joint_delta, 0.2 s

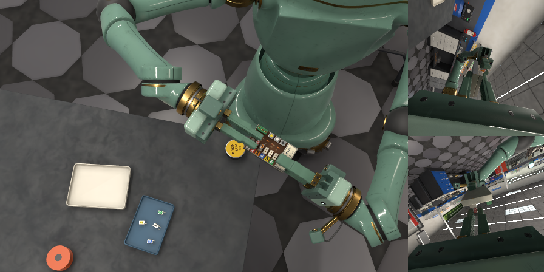R joints 104 68 -68 110 151 -38 156, 584 -168 1082, 40 91 -11, -89 42 19, 9. L joints 87 -8 -23 47 150 -104 65, 605 -106 1043, -39 -91 14, 23 5 97, 19. Torso joints 147. Camera 879 -215 1747, -40 -6 -92, -15 99 0

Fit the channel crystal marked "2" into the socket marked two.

R490502504503502506486497 L499500501501501502499481
